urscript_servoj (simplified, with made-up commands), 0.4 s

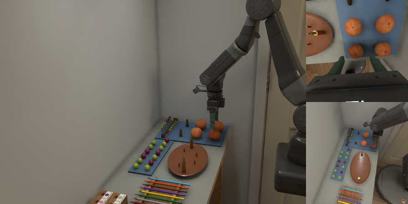R joints 13 35 102 0 44 -14, 448 -159 100, 0 0 -100, 2 -100 0, 72. Torso joints 457. Camera 183 1209 703, 36 -87 -34, -93 -37 -5
servoj([0.2336, 0.6048, 1.7784, 0.0011, 0.7613, -0.2511])
rq_move(88)
set_torso([0.457])

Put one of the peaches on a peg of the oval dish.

servoj([0.2241, 0.7052, 1.8102, 0.0016, 0.6275, -0.2426])
